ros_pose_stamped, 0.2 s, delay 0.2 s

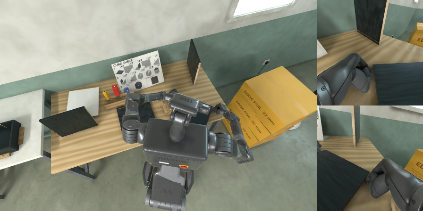R 491 -311 771, 20 53 -82, 98 -5 20, 0, tips 21 44 81, 18 44 123, 6 43 75, -10 40 66, -22 39 60. L 569 -4 772, -1 -63 -78, -100 7 -4, 0, tips 21 -44 80, 17 -50 125, 6 -44 74, -10 -40 67, -22 -39 59. Base. Camera -281 24 2033, 50 10 -86, 16 -99 -2
right_pose: {position: {x: 0.4909, y: -0.3111, z: 0.7712}, orientation: {x: -0.673, y: -0.677, z: -0.271, w: 0.124}}
right_gripper: {position: 0.0000}
right_thumb: {thumb_x: 0.0210, thumb_y: 0.0441, thumb_z: 0.0806}
right_index: {index_x: 0.0179, index_y: 0.0440, index_z: 0.1230}
right_middle: {middle_x: 0.0063, middle_y: 0.0434, middle_z: 0.0745}
right_ring: {ring_x: -0.0102, ring_y: 0.0401, ring_z: 0.0665}
right_little: {little_x: -0.0225, little_y: 0.0387, little_z: 0.0596}
left_pose: {position: {x: 0.5687, y: -0.0040, z: 0.7722}, orientation: {x: 0.639, y: -0.693, z: 0.241, w: 0.233}}
left_gripper: {position: 0.0000}
left_thumb: {thumb_x: 0.0206, thumb_y: -0.0437, thumb_z: 0.0804}
left_index: {index_x: 0.0168, index_y: -0.0496, index_z: 0.1251}
left_middle: {middle_x: 0.0061, middle_y: -0.0437, middle_z: 0.0743}
left_ring: {ring_x: -0.0095, ring_y: -0.0398, ring_z: 0.0665}
left_little: {little_x: -0.0221, little_y: -0.0390, little_z: 0.0594}
base: {forward: 0.0000, left: 0.0000, turn_left: 0.000}

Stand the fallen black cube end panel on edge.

right_pose: {position: {x: 0.4942, y: -0.3028, z: 0.7823}, orientation: {x: -0.670, y: -0.677, z: -0.275, w: 0.129}}
right_thumb: {thumb_x: 0.0210, thumb_y: 0.0441, thumb_z: 0.0805}
right_index: {index_x: 0.0168, index_y: 0.0531, index_z: 0.1252}
right_middle: {middle_x: 0.0061, middle_y: 0.0438, middle_z: 0.0747}
right_ring: {ring_x: -0.0102, ring_y: 0.0401, ring_z: 0.0664}
right_little: {little_x: -0.0224, little_y: 0.0387, little_z: 0.0595}
left_pose: {position: {x: 0.5664, y: -0.0148, z: 0.7829}, orientation: {x: 0.633, y: -0.695, z: 0.241, w: 0.239}}
left_thumb: {thumb_x: 0.0206, thumb_y: -0.0438, thumb_z: 0.0802}
left_index: {index_x: 0.0167, index_y: -0.0479, index_z: 0.1243}
left_middle: {middle_x: 0.0060, middle_y: -0.0437, middle_z: 0.0742}
left_ring: {ring_x: -0.0095, ring_y: -0.0398, ring_z: 0.0664}
left_little: {little_x: -0.0221, little_y: -0.0390, little_z: 0.0593}
base: {forward: 0.0001, left: 0.0001, turn_left: 0.000}
